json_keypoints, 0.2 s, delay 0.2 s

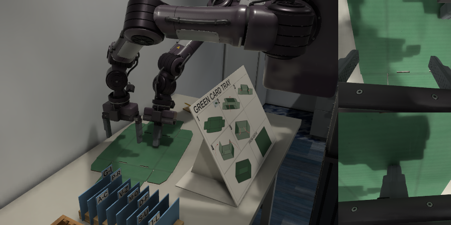R 478 67 18, -5 43 -90, -99 -14 -1, 0. L 559 146 64, -5 0 -100, -100 -5 5, 110. Base. Camera -31 957 614, 41 -81 -42, -89 -45 -1
{"right": {"points": [484.4, 16.2, 126.2, 488.2, 68.6, 17.8, 468.4, 65.9, 17.6]}, "left": {"points": [564.7, 146.3, 183.7, 494.2, 142.7, 66.9, 623.9, 149.1, 60.8]}, "base": [0.0, 0.0, 0.000]}

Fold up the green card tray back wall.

{"right": {"points": [483.7, 13.6, 118.8, 487.2, 65.1, 10.0, 467.3, 62.4, 9.9]}, "left": {"points": [567.4, 139.9, 180.9, 496.6, 136.2, 64.3, 626.3, 142.5, 57.8]}}
